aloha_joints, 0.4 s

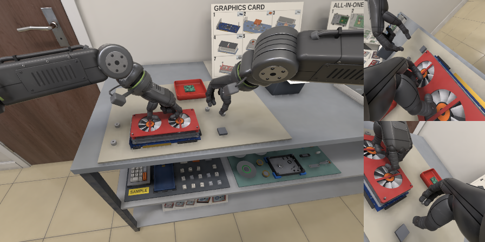R joints 133 56 -118 127 85 -59 52, 463 -156 99, 0 0 -100, 94 35 0, 30, tips 13 18 104, 20 60 105, 5 60 105, -8 34 56, -18 33 50. L joints 104 31 -96 99 117 -56 -29, 473 -7 60, 3 2 -100, 2 100 2, 21, tips 14 -17 90, 14 -63 91, 5 -37 62, -8 -34 56, -18 -33 50. Torso joints 533. Base. Camera 134 -12 386, 70 -10 -71, -14 -99 0
[1.809, 0.544, -1.670, 1.728, 2.038, -0.984, -0.504, 0.26, 0.014, -0.017, 0.090, 0.014, -0.063, 0.091, 0.005, -0.037, 0.062, -0.008, -0.034, 0.056, -0.018, -0.033, 0.050, 2.316, 0.984, -2.053, 2.212, 1.478, -1.023, 0.914, 0.37, 0.013, 0.018, 0.104, 0.020, 0.060, 0.105, 0.005, 0.060, 0.105, -0.008, 0.034, 0.056, -0.018, 0.033, 0.050, 0.533, 0.000, 0.000, 0.000]

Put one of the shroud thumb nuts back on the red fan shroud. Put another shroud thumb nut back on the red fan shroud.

[1.858, 0.537, -1.656, 1.704, 2.087, -1.022, -0.506, 0.26, 0.014, -0.016, 0.091, 0.014, -0.062, 0.091, 0.005, -0.037, 0.062, -0.008, -0.034, 0.056, -0.017, -0.033, 0.050, 2.315, 0.983, -2.053, 2.212, 1.477, -1.023, 0.915, 0.37, 0.013, 0.018, 0.105, 0.020, 0.061, 0.105, 0.006, 0.061, 0.105, -0.008, 0.034, 0.056, -0.018, 0.032, 0.050, 0.533, 0.000, 0.000, 0.000]
